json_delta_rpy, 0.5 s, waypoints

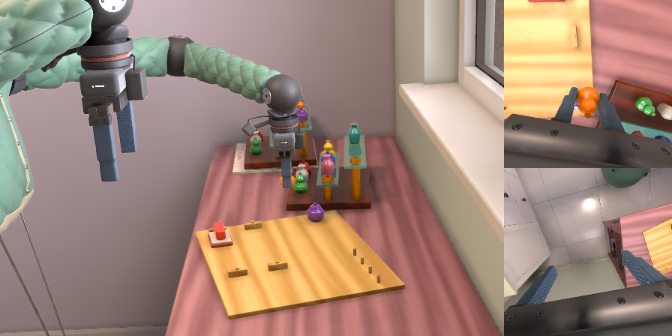R 524 -525 1179, 0 0 -100, 0 100 0, 110. L 730 229 872, 0 -1 -100, 3 100 -1, 35. Base. Camera 755 -1461 1463, -6 95 -31, 100 4 -7

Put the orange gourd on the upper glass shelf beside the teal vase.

{"right": {"position": {"x": 0.1, "y": 0.0, "z": 0.6}}, "left": {"position": {"x": 128.5, "y": 143.9, "z": 54.6}, "rotation": {"roll": 0.1, "pitch": -0.1, "yaw": 0.0}, "grip": 0.29}}
